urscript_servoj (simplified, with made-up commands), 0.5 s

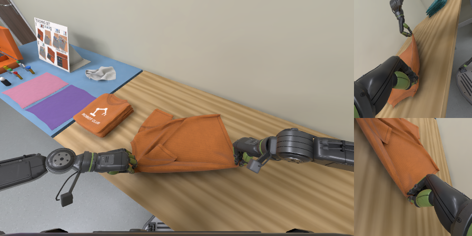R joints 89 78 -113 141 52 -56 45, 309 -237 80, -17 -11 -98, 86 46 -20, 0, tips 16 40 125, 24 51 126, 3 47 125, -13 47 121, -27 49 109. L joints 46 81 -86 127 121 -22 -78, 287 173 50, 13 -31 -94, -16 93 -32, 0, tips 13 -41 124, 20 -46 124, 3 -49 126, -12 -47 121, -27 -49 109. Torso joints 425. Base. Head 0 50. Camera 98 0 590, 64 0 -77, 0 -100 0
right: servoj([1.5493, 1.3610, -1.9706, 2.4557, 0.9095, -0.9828, 0.7784])
right: rq_move(255)
right: set_thumb([0.016, 0.040, 0.125])
right: set_index([0.024, 0.051, 0.126])
right: set_middle([0.003, 0.047, 0.125])
right: set_ring([-0.013, 0.047, 0.121])
right: set_little([-0.027, 0.049, 0.109])
left: servoj([0.8081, 1.4195, -1.4932, 2.2251, 2.1093, -0.3762, -1.3634])
left: rq_move(255)
left: set_thumb([0.013, -0.041, 0.124])
left: set_index([0.020, -0.046, 0.124])
left: set_middle([0.003, -0.049, 0.126])
left: set_ring([-0.012, -0.047, 0.121])
left: set_little([-0.027, -0.049, 0.109])
set_torso([0.425])
set_base([0.000, 0.000, 0.0000])
set_head([0.0003, 0.8735])

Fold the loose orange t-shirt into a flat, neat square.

right: servoj([1.5483, 1.3580, -1.9702, 2.4514, 0.9102, -0.9808, 0.7777])
right: set_thumb([0.019, 0.069, 0.112])
right: set_index([0.019, 0.034, 0.118])
right: set_middle([0.004, 0.041, 0.121])
right: set_ring([-0.013, 0.048, 0.122])
left: servoj([0.8104, 1.4168, -1.4911, 2.2214, 2.1103, -0.3794, -1.3610])
left: set_thumb([0.018, -0.067, 0.112])
left: set_index([0.020, -0.034, 0.119])
left: set_middle([0.005, -0.040, 0.121])
set_base([0.000, 0.000, 0.0002])
set_head([0.0017, 0.8733])
